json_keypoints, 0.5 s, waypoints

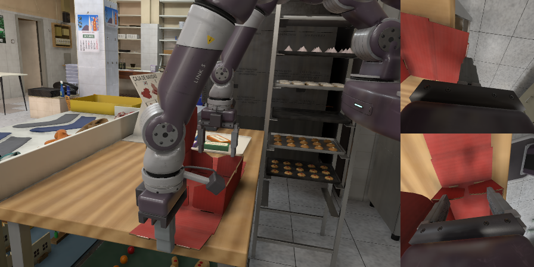R 463 -103 83, -1 0 -100, -100 5 1, 87. L 483 282 18, 0 -12 -99, 7 99 -12, 0. Base. Camera 326 734 347, 21 -94 -25, -97 -23 4
{"right": {"points": [463.3, -102.7, 203.4, 515.8, -105.7, 83.1, 409.4, -100.3, 83.7]}, "left": {"points": [483.5, 295.9, 137.1, 483.8, 292.0, 16.7, 482.4, 272.1, 19.0]}, "base": [0.0, 0.0, 0.000]}

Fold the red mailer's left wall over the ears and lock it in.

{"right": {"points": [459.7, -104.2, 188.0, 512.2, -107.4, 67.4, 404.5, -101.9, 68.6]}, "left": {"points": [482.5, 276.9, 160.0, 480.7, 240.2, 45.4, 479.4, 221.7, 53.1]}, "base": [0.1, 0.0, 0.000]}
